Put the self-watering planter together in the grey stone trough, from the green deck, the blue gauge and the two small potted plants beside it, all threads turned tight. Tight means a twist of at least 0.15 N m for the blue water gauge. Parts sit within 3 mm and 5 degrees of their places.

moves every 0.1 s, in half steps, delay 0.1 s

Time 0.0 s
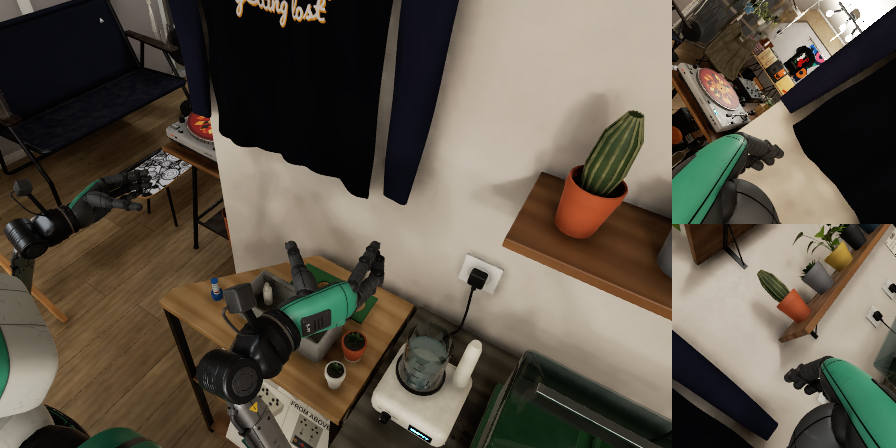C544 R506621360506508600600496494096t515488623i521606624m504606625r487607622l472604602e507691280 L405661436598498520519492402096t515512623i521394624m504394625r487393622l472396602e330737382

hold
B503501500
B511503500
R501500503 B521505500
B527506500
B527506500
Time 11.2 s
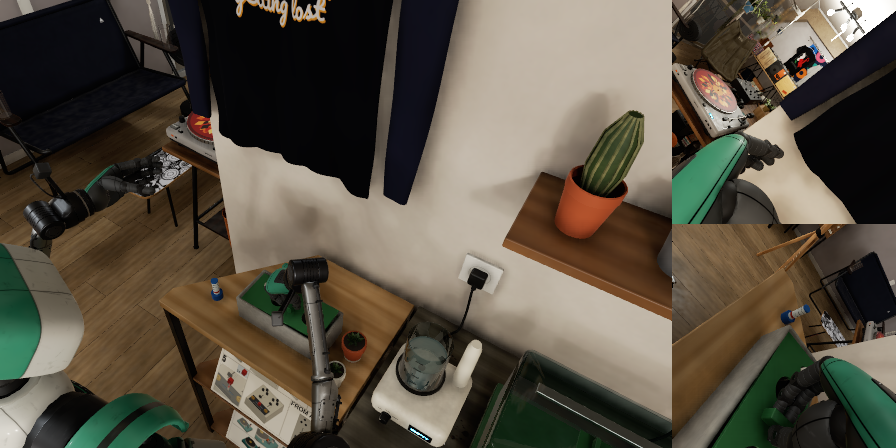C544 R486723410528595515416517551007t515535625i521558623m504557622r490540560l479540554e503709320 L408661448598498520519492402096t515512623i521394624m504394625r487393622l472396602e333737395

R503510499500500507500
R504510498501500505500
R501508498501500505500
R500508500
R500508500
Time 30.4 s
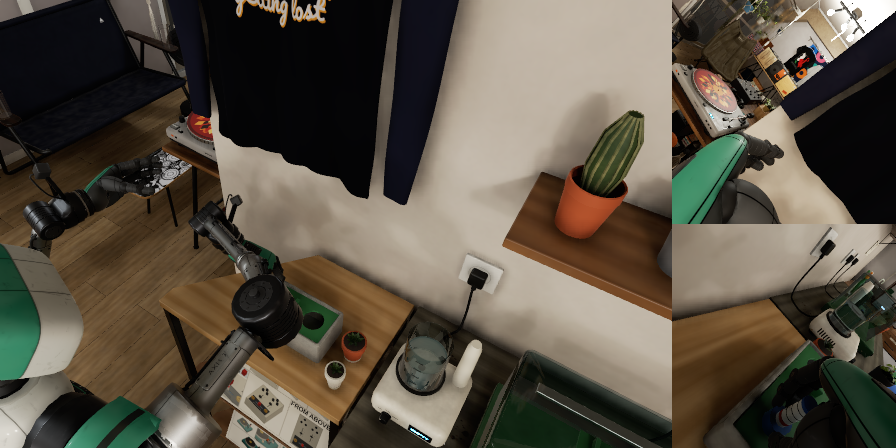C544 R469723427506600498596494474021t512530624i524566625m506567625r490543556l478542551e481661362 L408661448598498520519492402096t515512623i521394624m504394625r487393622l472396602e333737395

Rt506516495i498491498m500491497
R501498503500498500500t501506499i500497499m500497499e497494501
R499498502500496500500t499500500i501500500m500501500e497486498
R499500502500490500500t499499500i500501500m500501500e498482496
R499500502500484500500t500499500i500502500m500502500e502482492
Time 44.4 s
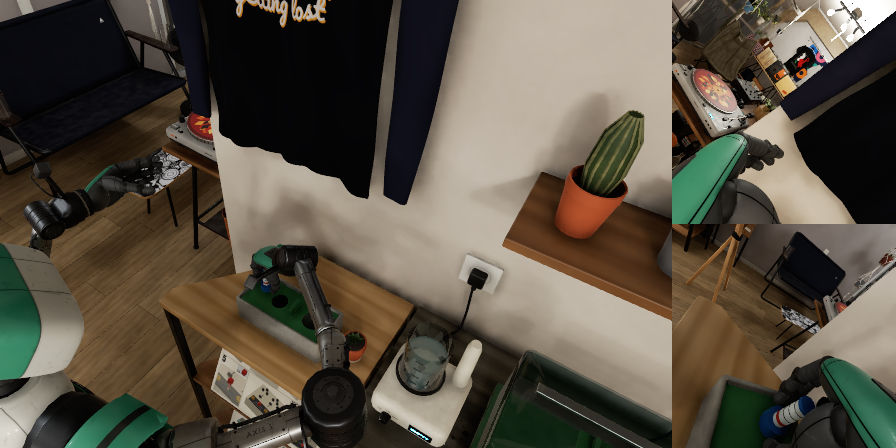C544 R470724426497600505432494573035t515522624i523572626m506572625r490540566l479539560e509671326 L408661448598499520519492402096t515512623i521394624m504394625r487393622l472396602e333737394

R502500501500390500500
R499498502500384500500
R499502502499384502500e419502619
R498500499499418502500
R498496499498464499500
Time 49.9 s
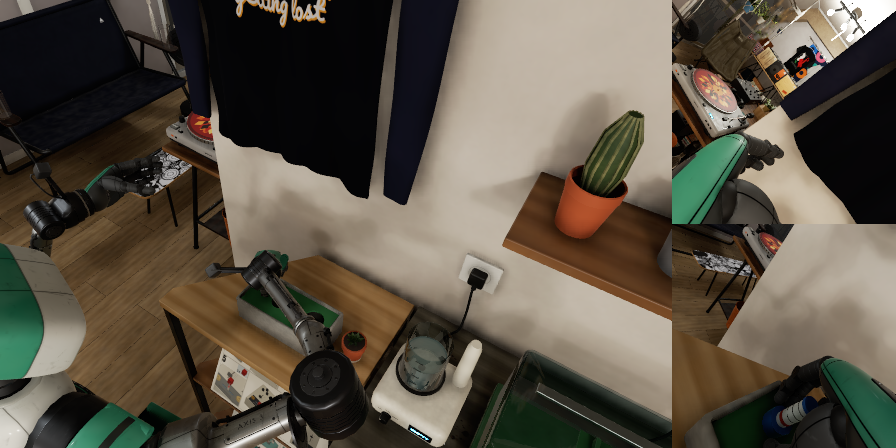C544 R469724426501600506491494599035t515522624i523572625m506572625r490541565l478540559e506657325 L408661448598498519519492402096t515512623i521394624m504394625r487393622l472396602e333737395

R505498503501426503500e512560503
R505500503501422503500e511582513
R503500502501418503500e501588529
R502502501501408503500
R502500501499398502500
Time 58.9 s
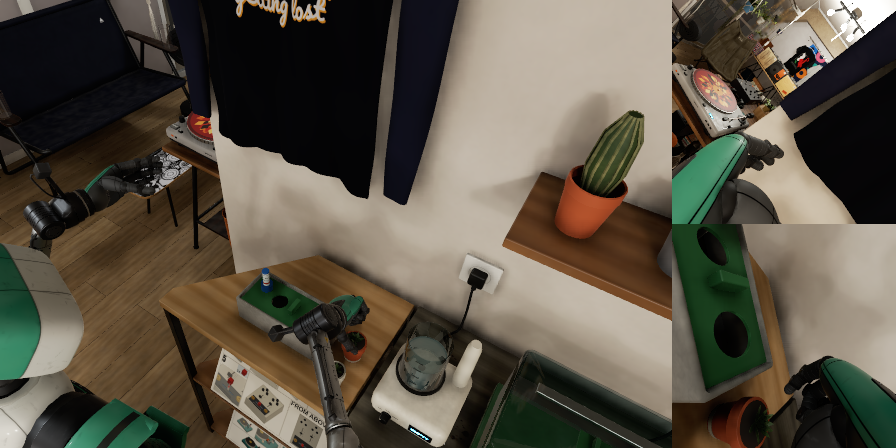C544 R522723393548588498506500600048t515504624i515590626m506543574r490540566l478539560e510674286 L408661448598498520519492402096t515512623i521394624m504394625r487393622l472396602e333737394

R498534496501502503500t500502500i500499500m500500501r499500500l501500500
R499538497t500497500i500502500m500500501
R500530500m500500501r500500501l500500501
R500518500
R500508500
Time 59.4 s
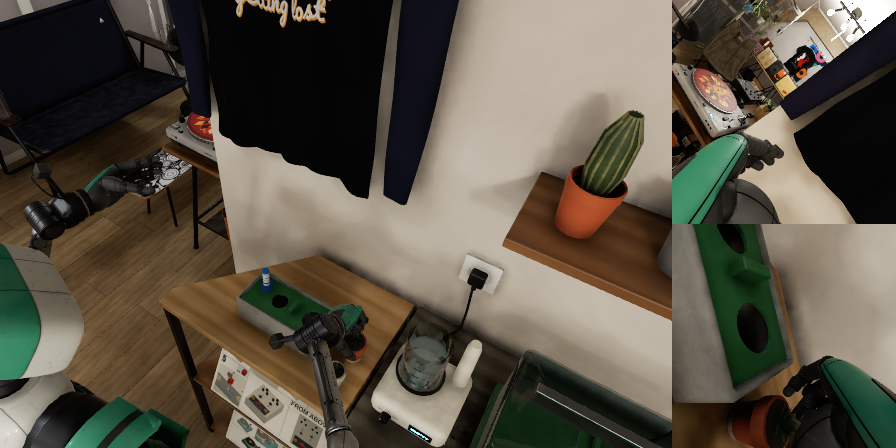C544 R521731392547588497507500600044t515507624i515588626m506543574r490540566l479539560e510675287 L408661448598498520519492402096t515512623i521394624m504394625r487393622l472396602e333737394

hold
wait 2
Rt500506500i500496500
Ri500490500
Rt500506500i500490500
Rt500504500i500496500
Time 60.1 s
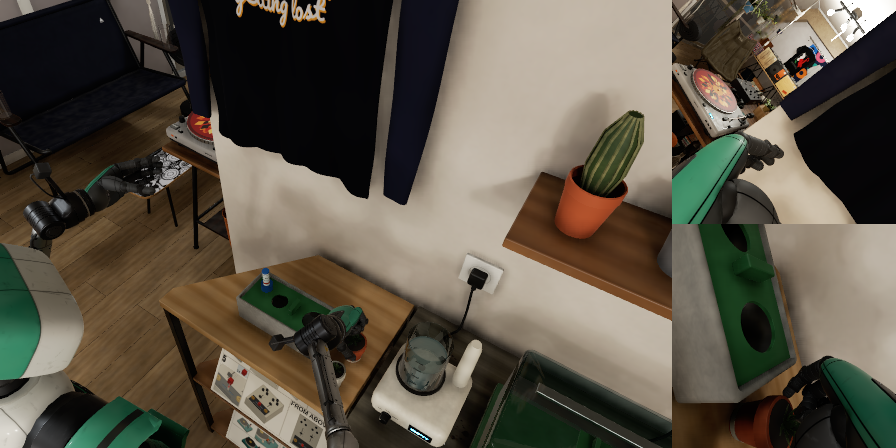C544 R521732392547588497507500600038t515510624i515584626m506543574r490540566l479539560e510675287 L408661448598498520519492402096t515512623i521394624m504394625r487393622l472396602e333737394

Rt500507500i501493499
Rt501524496i502476495m500500497r500500497l500500498
Rt503540490i505461488
Rt504545486i505457485m500500497r500500497l501500497
Ri505457484m500500497r500500497
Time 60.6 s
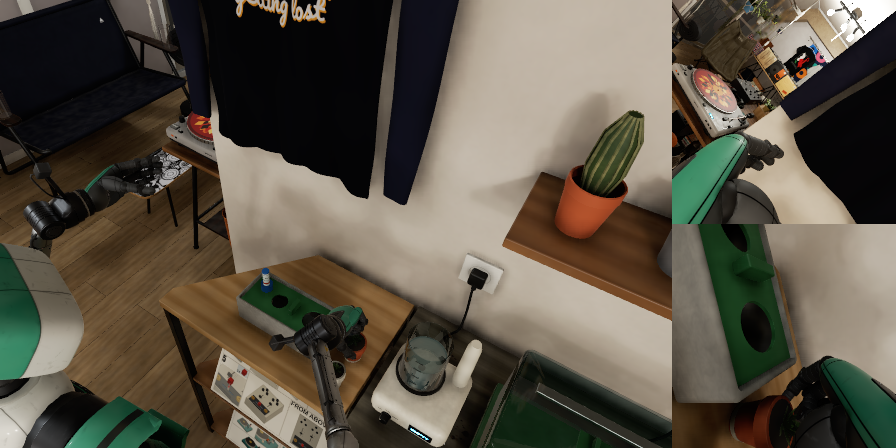C544 R521732392547588497507500600033t515513624i516579625m506544572r490540564l479539558e510675287 L408661448598498520519492402096t515512623i521394624m504394625r487393622l472396602e333737394

Rt505542487i502458485m500500497r500500497l501501498
Rt506537490i502462488m500500497r500500497l500500498
Rt504532492i505468492m500500497r500500497l500500498
Rt502523496i504476496m500500497l500500498
R498494499t501514498i502485498m500500497r500501497l500501498
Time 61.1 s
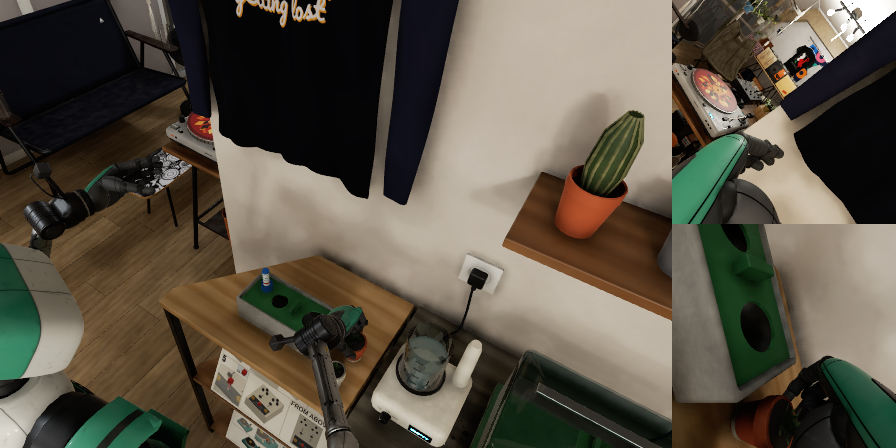C544 R521732392547588497507500600033t516514625i515579625m506544568r490540560l479540555e510675287 L408661448598498520519492402096t515512623i521394624m504394625r487393622l472396602e333737394

R498482499t500511499i502488499m500500497l500501498
R497460501t500509499i501490499l500501498
R492434505500498500500t500514498i501486498m500501498r499501499
R478412510498494499500t500523496i502478496m500501500r499502499e502480508
R456396518500488500500t502534492i504467491e504470516
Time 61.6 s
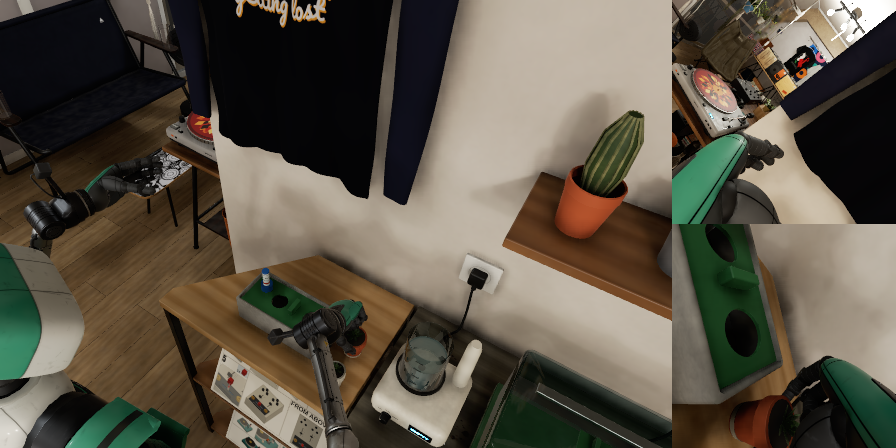C544 R521724392547588497507500600034t516512624i515579625m506544563r490541557l478541552e510675286 L408661448598498519519492402096t515512623i521394624m504394625r487393622l472396602e333737394

R434404528500480500500t502536491i504465490m500501500e502464527 Le501500503
R417428537500474500500
R416468538498474499500t502533492i505467491
R427508533500478500500t501530493i505470493l500501499
R448534520500484500500t501526495i505474495
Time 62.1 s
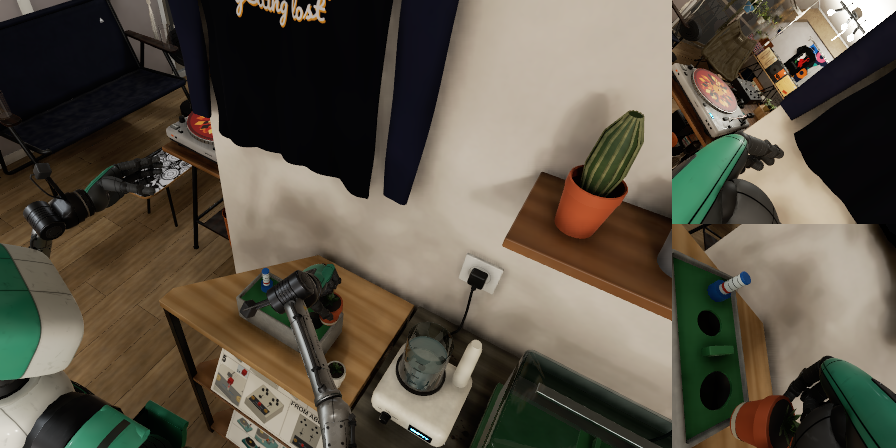C544 R504705400547588505489500599033t516513624i513579625m506545563r490543556l478541551e511667294 L408661448598498520519492402096t515512623i521394624m504394625r487393622l472396602e333737395

R472534511t501523496i503476496m500500499
R488522504502496501500t500521496i502478496
Ri501478496
Rt501520497
Rt502523496i502476495
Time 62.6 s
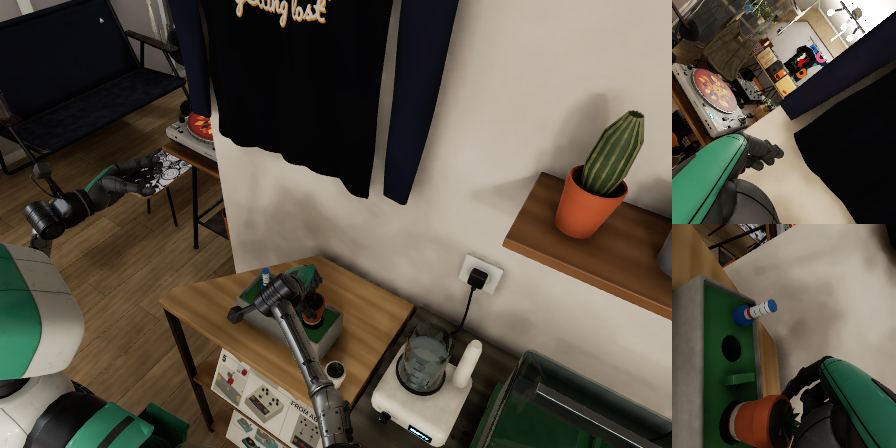C544 R497711404546588509481499598034t515513624i516579626m506545562r490543556l478542551e511667297 L408661448598498520519492402096t515512623i521394624m504394625r487393622l472396602e333737395

Rt502526495i502474494
R501504498t502527495i503473494
R503510499501500503500i503473494
R503522499502500504500
R502536501
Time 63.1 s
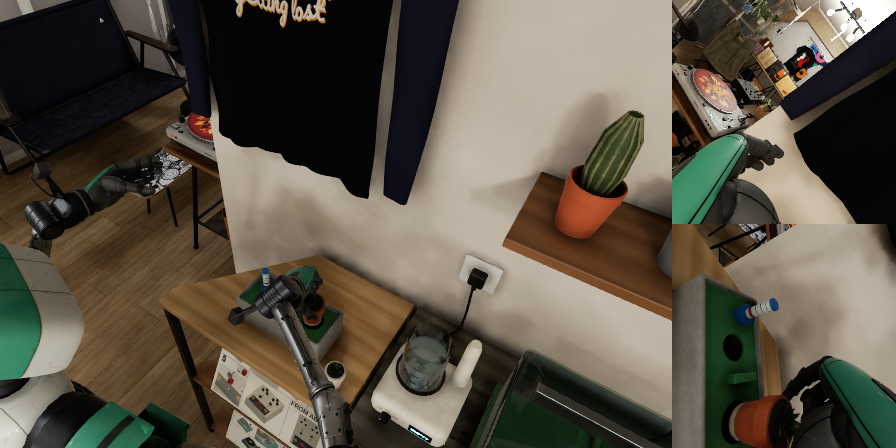C544 R497712404546589509481499598034t515513624i516579626m506545562r490543556l478542551e511668297 L408661448598498520519492402096t515512623i521394624m504394625r487393622l472396602e333737395

R502546501502500501500
R500550500e502506501
R501542498
R498528499
R498516499
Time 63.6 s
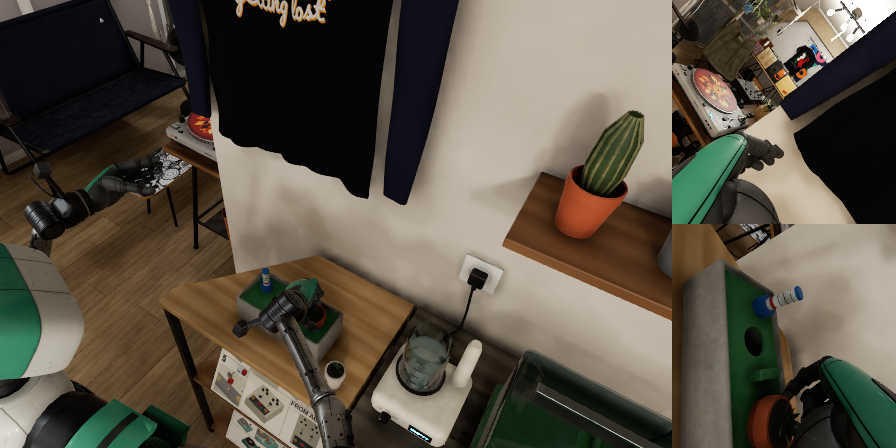C544 R498723404544589511481498598034t515513624i516579626m506545562r490543556l478542551e512670297 L408661448598498520519492402096t515512623i521394624m504394625r487393622l472396602e333737394

hold
R500502500
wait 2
Lm500501500
Li498500500m500515500r500508501l500501501
Rt504527495 Li496500500m500547485r500538496l502520507
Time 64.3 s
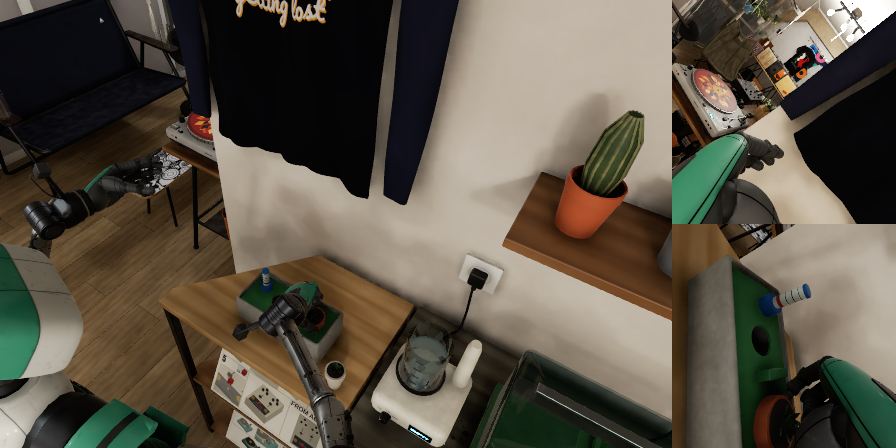C544 R497725404545589511481498598034t514513624i516579626m506545562r490543556l478542551e512670297 L408661448598498520519492402096t515512623i521394624m504394625r487393622l472396602e332737394

Li495500500m501555465r502563471l505552498
Lm502541453r502553450l507562471
Li498500500m502517465r502526452l505541452
Lm501505483r501504473l502514462
Ll500500483
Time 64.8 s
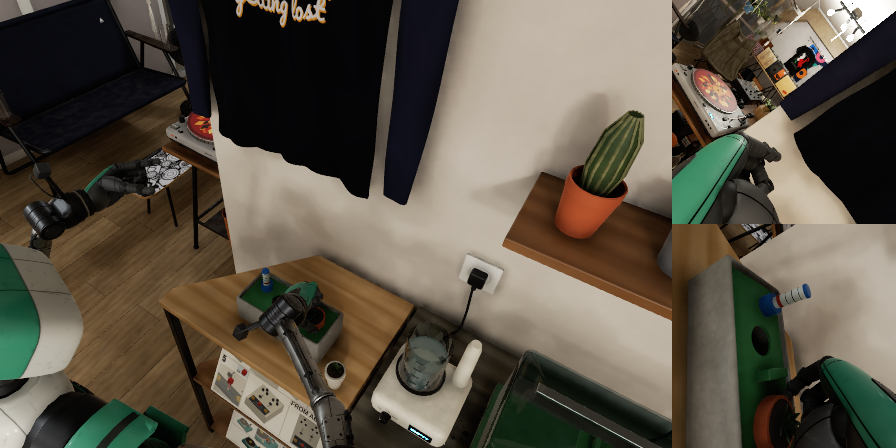C544 R497725404545589511481498598034t515513624i516579626m506545562r490543556l478542551e512670297 L408661448598498520519492402072t515512623i516396624m506455580r489460576l479462578e333737394

hold
R501502498t502514498i500486498 L507502497503502502500t500495501i500505501m500500499r500500499l501499498
Rt499500500i500499500 L516508489510506506500t500489501i500511501
Rt500499500i500501500 L537520473522514513500t500488501i500512501
R501498498t500498500i501501500 L562534455537522524500t500487500i500513500l500500499
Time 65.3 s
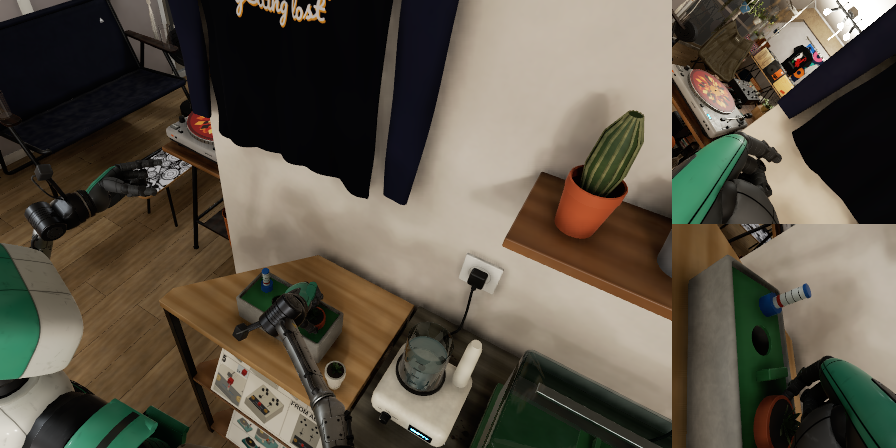C544 R497725404545589511481498598035t514512624i515580625m506545562r490543556l478542551e512670297 L409661447598500518518495402063t515507624i516401625m506456574r490460567l479461560e332737394

R501486498t501498500i501501500 L583544443550530533500t500495501i500506501
R500466500t500497500i500502500 L594550433557534537500t500480500i500520500m500500498r500500498l500500498
R502438501t501493500i500508500m500499504r500499502l501498503 L599554429561536539500t500496500i500503500m501500500r500500499l500499500
R502412501t500491500i499511500m500498507r501497504l500499503 L603554426561538539500t500487499i500512499m500500499r500500499l500500499e482460545
R515398495500502500500t500493500i499508500m500499508r500498506l501498506 L603552426562540537500t500503500i500495500m500500501r500500501l500500501e500452558
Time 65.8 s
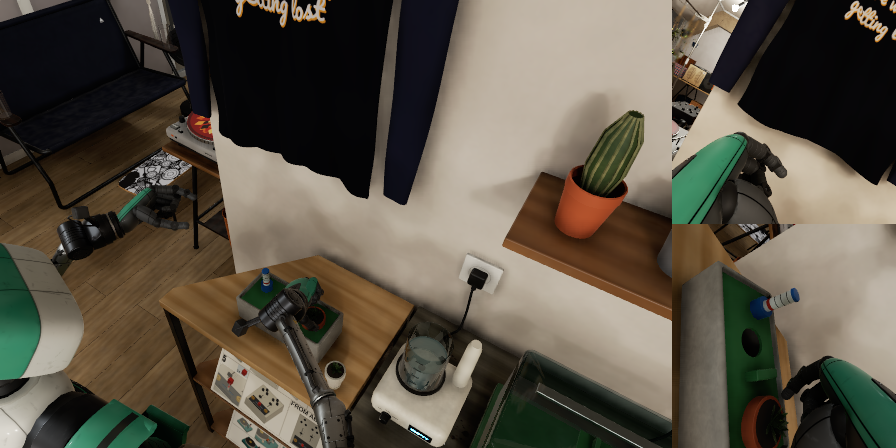C544 R498719404544589511481498598042t515508624i516584626m506545563r490543557l478542551e512669296 L430674432597525498489538408033t515487625i515422626m506456573r490460565l479461559e325735395

R532392486500504500500t500497500m500499507r500499503l500499504 L603554426562538540500t500505500i500494500e520448563
R557390476498506499500m500500505r500500502l500500503 L604554425562538540500
R578388468499508497500r500500502l500500502 L605552423562538540500
R592392460499510497500r500499503 L606552421562538540500
R598396457499510497500m500500501r500500502e494488480 L606552421562538540500
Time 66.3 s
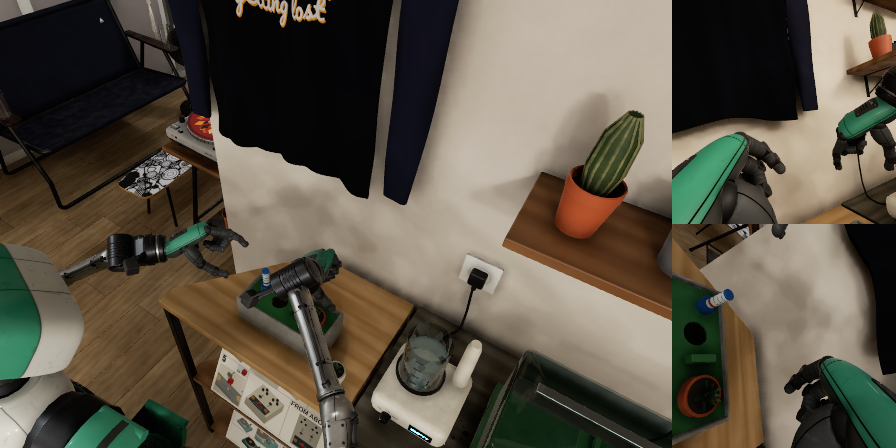C544 R508692399546589509485498599051t515502624i515592626m506543573r490540562l478540557e510666291 L457689413580560492445566450041t515492625i515414626m506456574r490460566l478461560e332722410

R600412458498510496500r500500502l501500501 L606554421562538540500
R600434458498510496500 L606554421562538540500
R597464458498510496500 L607554420562538540500
R589482460499510497500r500500501l500499501 L608554418562538540500
R571496468499508497500 L606556417563538538500e640406465
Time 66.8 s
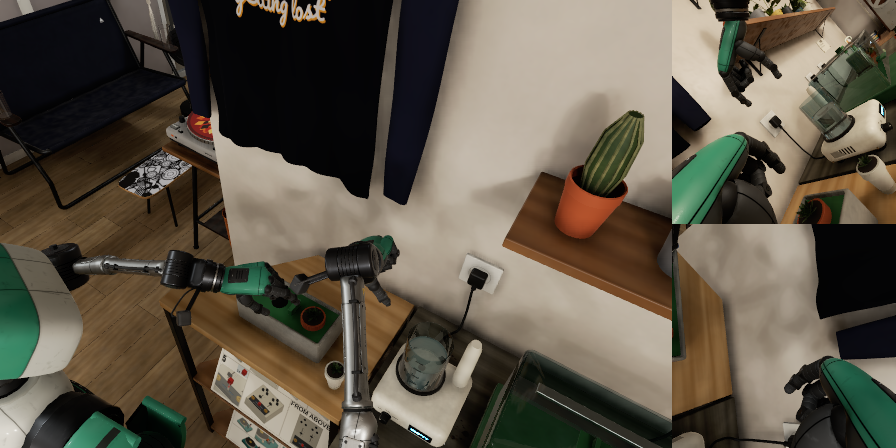C544 R534672388548588504493499600051t515502624i515592626m506543574r490540565l479540559e509665287 L483704394553584510415553508042t515492625i515414626m506456574r490460566l478461560e360703417

R547498479499506497500 L604556416562536537500e641384445
R525498489499504497500 L594554426557532534500e627400425
L577550439548528529500e607440411
R501500498 L554540458533520520500
L529526475517512510500
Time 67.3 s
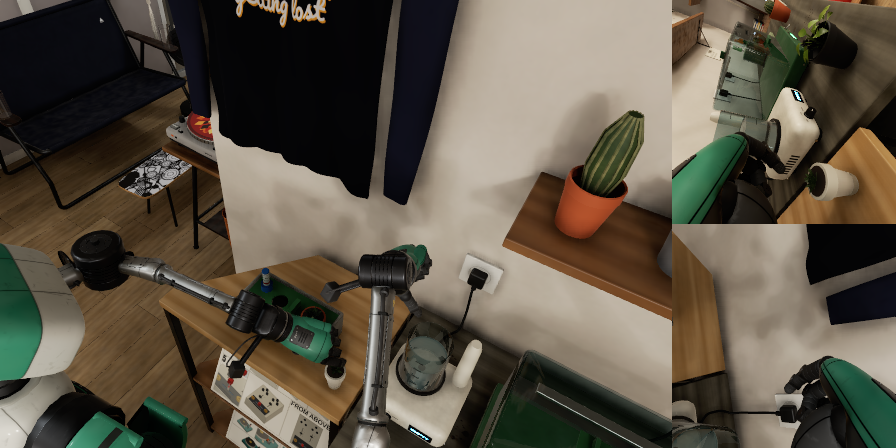C544 R545672383549587501498500600051t515502624i515592626m506543574r490540566l479539560e509667286 L507719376533585541414509551042t515492625i515414626m506456574r490460566l478461560e393681402

R497500501 L511512490508504502500
L502504497
hold
hold
hold
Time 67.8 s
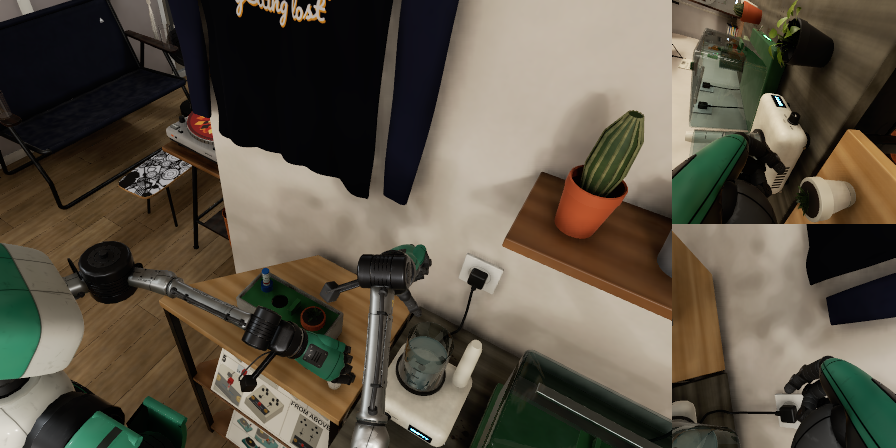C544 R545672383549587501498500600051t515502624i515592626m506543574r490540566l479539560e509667286 L511723373531583547417500555042t515492625i515414626m506456574r490460566l478461560e398681396

L499510502500502500500t500496500i500504500
L499520502t500489499i500510499m500500499r500500499l501500499
L497530501t500499500i500501500m500500501r500501500l501500500
L497530501t500493499i500508499m499500500r500500499
L498524499t500503500i500498500m500500501r500500501
L500516500
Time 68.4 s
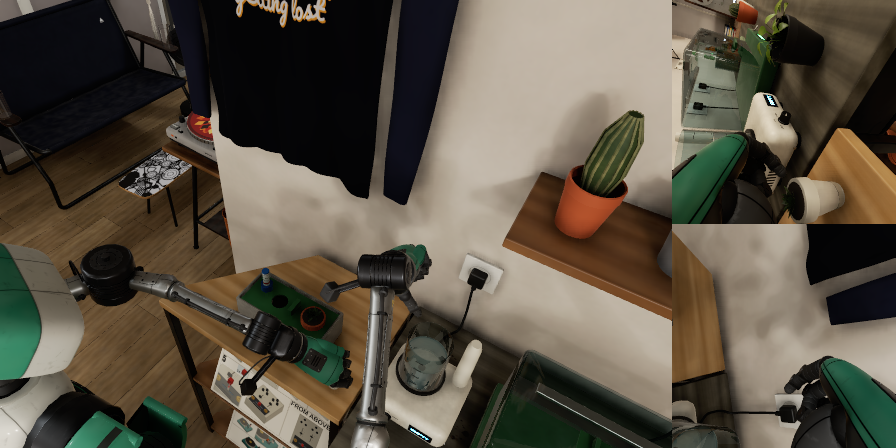C544 R545672383549587501498500600051t515502624i515592626m506543574r490540566l479539560e509667286 L511728373531583546417500556033t515486624i515420625m506456574r490460566l479461559e398683396

hold
hold
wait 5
L498498499
hold
hold
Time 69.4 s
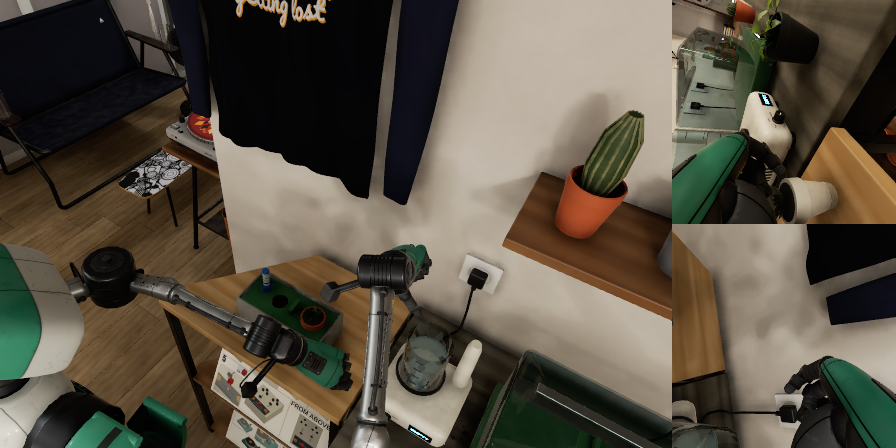C544 R545672383549587501498500600051t515502624i515592626m506543574r490540566l479539560e509667286 L511730373531583546417500556035t515488624i515419625m506456575r490460566l479461560e398684396

hold
Lt500494500i500506500
Lt500489500i500511500
Lt500489499i500510499m500500498r500500499l500500499
Lt502475494i503523494m500500497r500500497l500500498
Lt504461486i505536486m500500497l500500497
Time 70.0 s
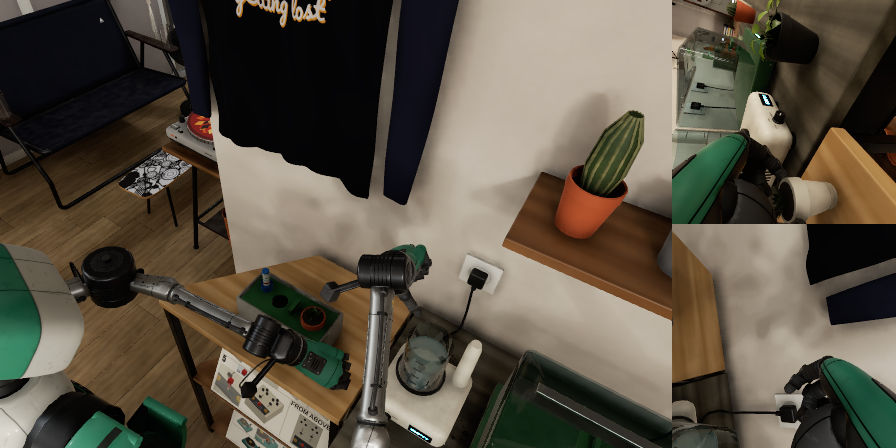C544 R545672383549587501498500600051t515502624i515592626m506543574r490540566l479539560e509667286 L511730373531583546417500556025t515482624i515426625m506456574r490460566l479461559e398684396

Lt504459484i506540484m500500497r500500497
Lt504457483i505542482m500500497r500500497l501499497
Lt504458483m500500497r500500497
Lt504461485i506539484m500500497r500500497l501499498
Lt503465488i505536488m500500497r500500497l500500498
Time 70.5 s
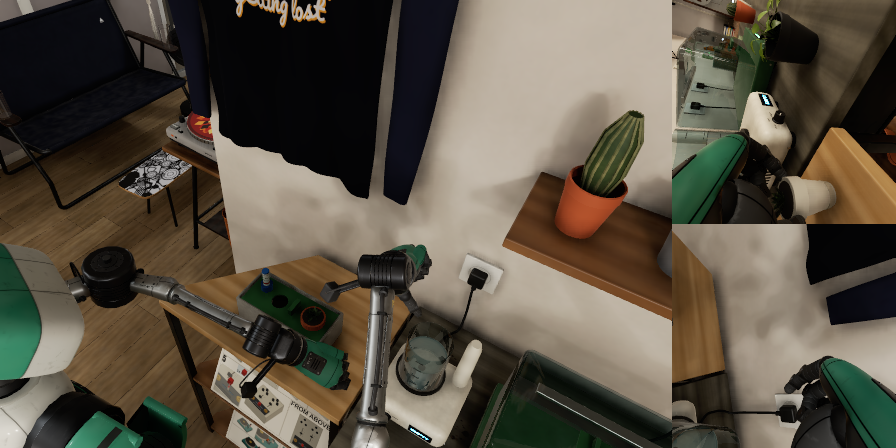C544 R545672383549587501498500600051t515502624i515592626m506543574r490540566l479539560e509667286 L511730373531583546417500556022t515479624i515426625m506456569r490460561l479460555e398684396

Lt503469490i504532490m500500497l500500498
L499492502t502474492i504527492m500500497r500499497l500500498
L499480502t501478494i504523494m500500497l500499498
L498456503t501481495i502521495m500499498
L496428507502496501500m500499498r499499499e500460504
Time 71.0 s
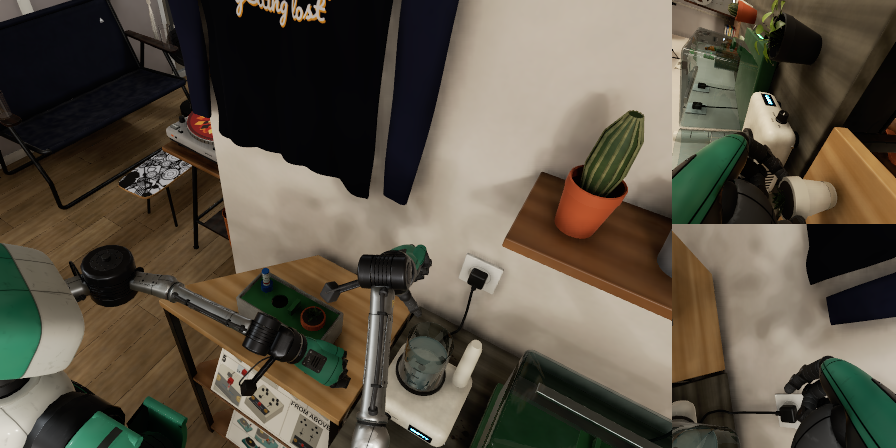C544 R545672383549587501498500600051t515502624i515592626m506543574r490540566l479539560e509667286 L510728373531583546417500556023t515479624i516426625m506456564r490459557l479459552e398684396

L486404520502486501500t501478495i502524494l500499499e494446510
L473390537500472500500t502474493i503527492r500499499e485428517
L457396560500456500500t503469491i504531490r500498499e473416521
L443414580499444502500i504530490e472424520
L434442591499436502500e469446521
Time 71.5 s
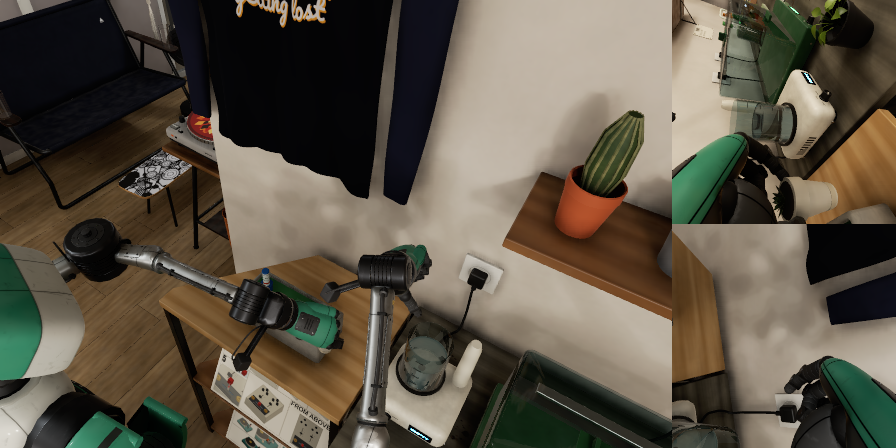C544 R545672383549587501498500600051t515502624i515592626m506543574r490540566l479539560e509667286 L503704383520583553406500535024t515480624i517427625m506455563r490458556l478458551e395669400

L432472594500432500500t503468490i502531489e472466520
L431500596502432501500e478480517
L432524597501432503500t503470491i503530490e482504517
L439538587502438501500i503529491e488518516
L448550571502450501500
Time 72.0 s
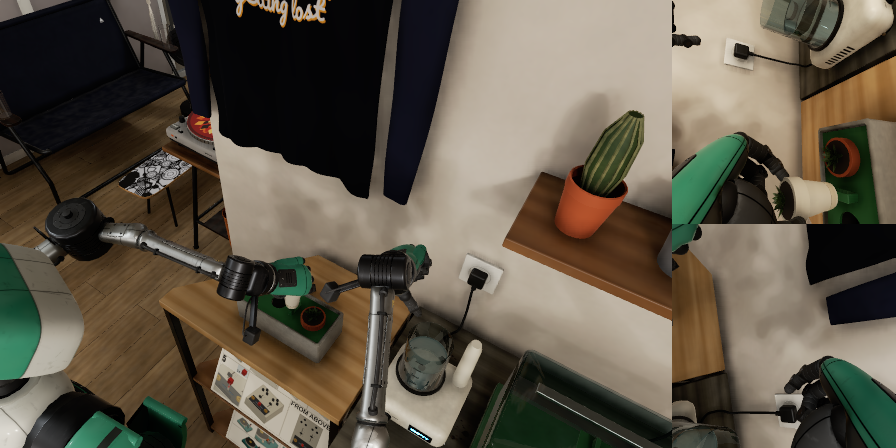C544 R545671383549587501498500600051t515502624i515592626m506543574r490540566l479539560e509667286 L485701407488583554402500478024t515480624i517427625m506455563r490457556l478458551e388661405

L463548550502464501500t503471492i502528491
L481534528501480503500
L491520511501492503500
hold
Lt503473492i502527492
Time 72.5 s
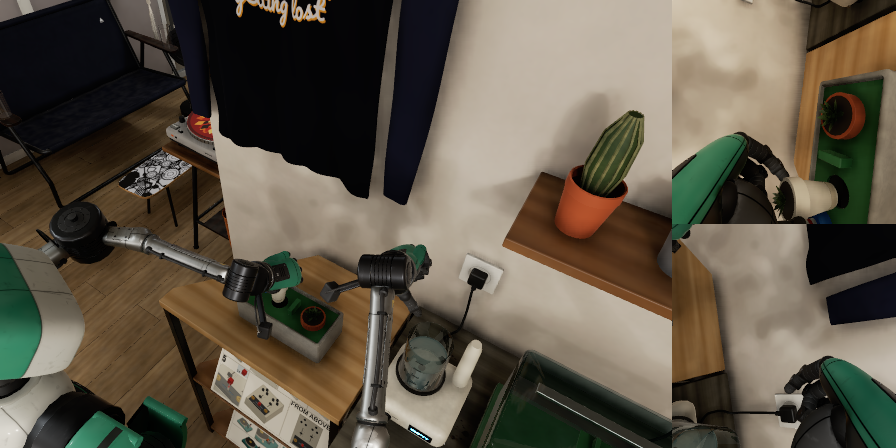C544 R545672383549587501498500600051t515502624i515592626m506543574r490540566l479539560e509667286 L478710416475583550410499457024t515480624i517427625m506455563r490457556l478458551e386666407

hold
hold
L501506498502500497500
L502516497503500495500e497520505
L501530494503500495500t502473493i502526493e499536506
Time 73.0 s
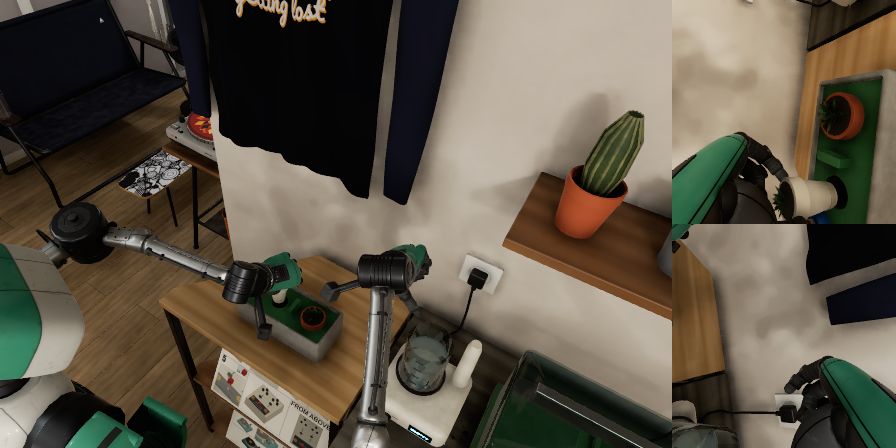C544 R545672383549587501498500600051t515502624i515592626m506543574r490540566l479539560e509667286 L478711416477583551410501457024t516480624i516427625m506455563r490457556l478458551e386666408

L500542496503500495500e499542506
L499550497t502474493e500542504
L501550498t501476494i504524494e499544502
L501538498t501478494i504522494e500534500
L500522500t501479495i504521495
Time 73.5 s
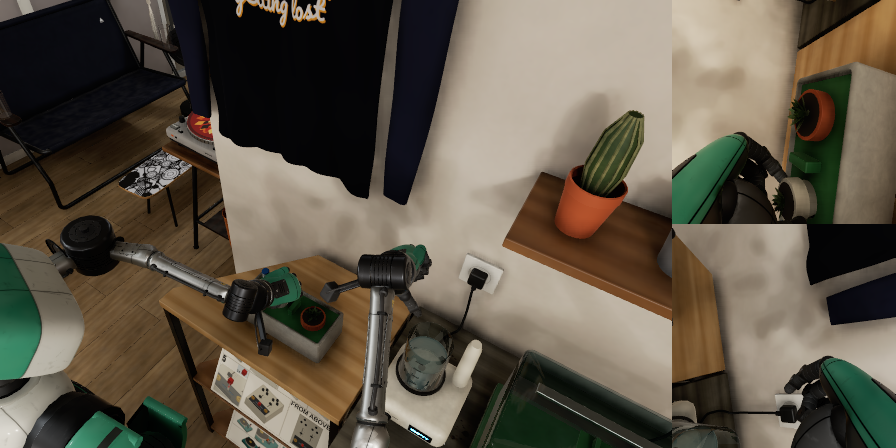C544 R545672383549587501498500600051t515502624i515592626m506543574r490540566l479539560e509667286 L478722415479583552410504457024t516480624i514427625m506455563r490457556l478458551e386676409

L498510499i503520495
Lt501477495i503522494
Lt502475494i503525493
Lt503473493i503527492
Lt502479495i502521494
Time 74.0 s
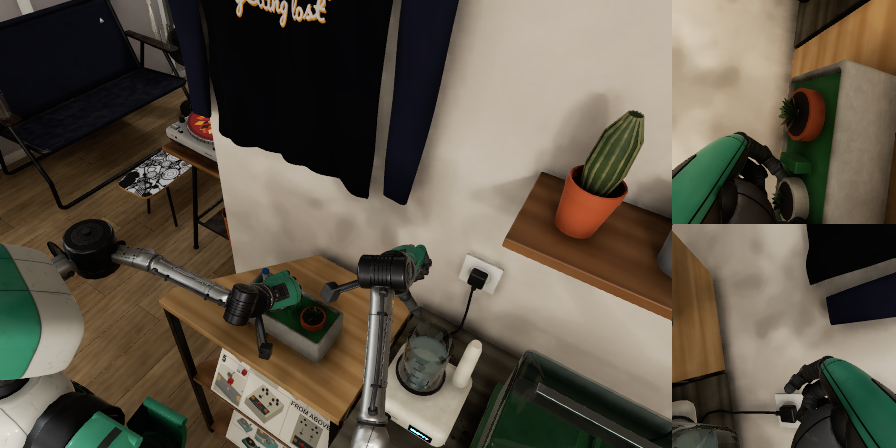C544 R545672383549587501498500600051t515502624i515592626m506543574r490540566l479539560e509667286 L478724415479582552410504457024t515480624i515427625m506455563r490457556l478458551e386679409

Lt501493499i501507499
Lt500501500i500499500
L497498501t500501500i500499500
L497490501t500502500i500499500
L497462501t500502500i500498500
L495432497t500506500i500495500m500500502r500501501l500501501
L475404487t500511500i500489500m500501506r500501502
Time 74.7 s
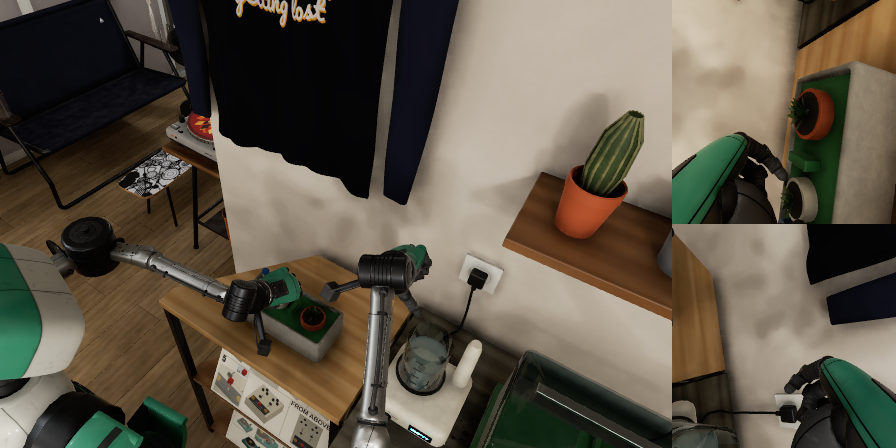C544 R545672383549587501498500600051t515502624i515592626m506543574r490540566l479539560e509667286 L478719415479583552410504457029t514483624i515423626m506455563r490457556l478458551e386677409

L451392477t501513500i500488500m500502507r500502506l501502505e465434519
L426404467498498499500m500501507r500501504l500501503e454424522
L414430460t500504500m500500506l501501506e449442523
L427462466t500501500r500502503
L452486478r500502503l501501504
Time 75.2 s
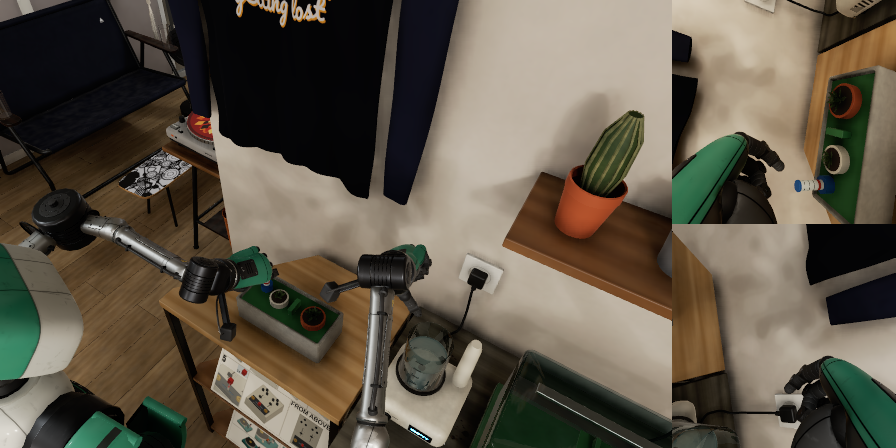C544 R545672383549587501498500600051t515502624i515592626m506543574r490540566l479539560e509667286 L462697408480583552410505457048t515496624i515410626m506457573r490459561l478460557e377663414

L478496489r500501503l500500502
L493500496r500500502l500500501
hold
Lr500499501
Lr500499501
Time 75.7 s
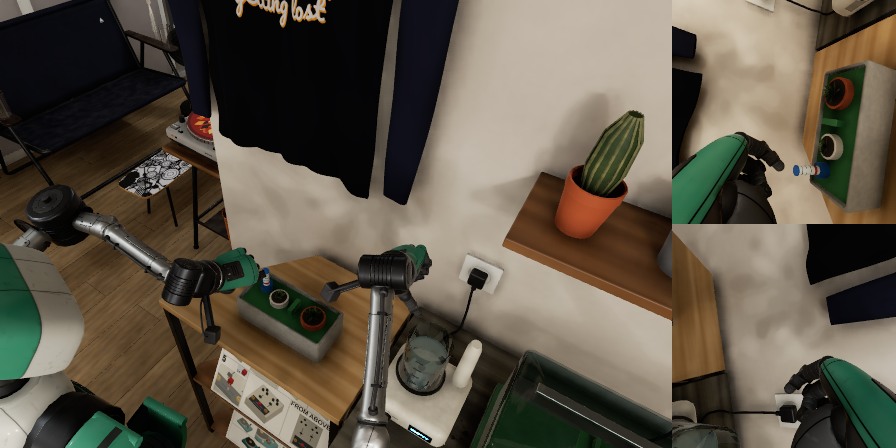C544 R545672383549587501498500600051t515502624i515592626m506543574r490540566l479539560e509667286 L458697406479583552410505456048t515496624i515410626m506457574r490461565l479461559e374662415

hold
hold
hold
hold
hold
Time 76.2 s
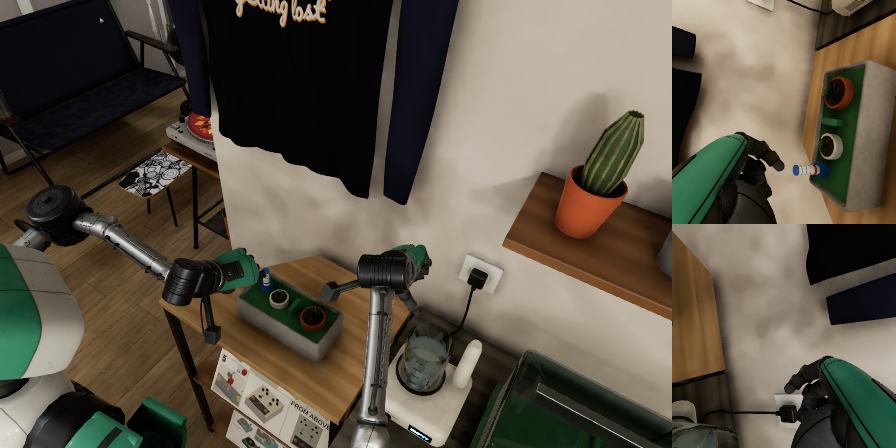C544 R545672383549587501498500600051t515502624i515592626m506543574r490540566l479539560e509667286 L458697406479583552410504456048t515496624i515410626m506457574r490460566l479461559e374662415

hold
hold
hold
hold
hold
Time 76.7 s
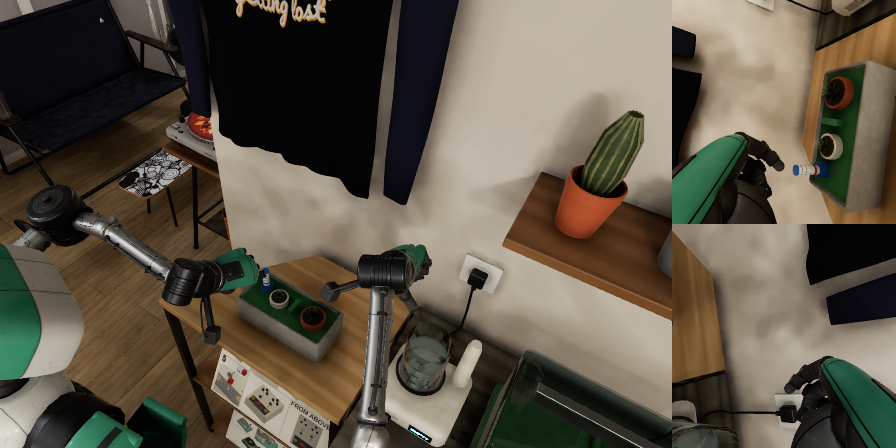C544 R545672383549587501498500600051t515502624i515592626m506543574r490540566l479539560e509667286 L458697406479583552410504456048t515496624i515410626m506457574r490460566l479461559e374662415

done
